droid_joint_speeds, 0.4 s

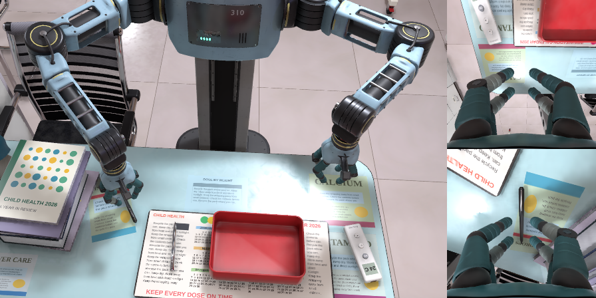R joints 92 51 -110 95 -90 72 -77, 493 -252 62, -1 0 -100, 52 -85 0, 27, tips 19 -22 131, 19 21 131, -19 21 131, -19 -22 131. L joints 97 62 -92 102 -86 93 -51, 479 290 193, 0 0 -100, -1 -100 0, 23, tips 19 20 131, 19 -19 131, -19 -19 131, -19 20 131. Torso joints 652. Camera 1084 36 1111, -59 -2 -81, -5 100 2

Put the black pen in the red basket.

[0.00, 0.00, 0.00, 0.00, 0.00, 0.00, 0.00, 0.76, 0.000, 0.000, 0.000, 0.000, 0.000, 0.000, 0.000, 0.000, 0.000, 0.000, 0.000, 0.000, 0.00, 0.00, 0.00, 0.00, 0.00, 0.00, 0.00, 0.80, 0.000, 0.000, 0.000, 0.000, 0.000, 0.000, 0.000, 0.000, 0.000, 0.000, 0.000, 0.000, 0.000]
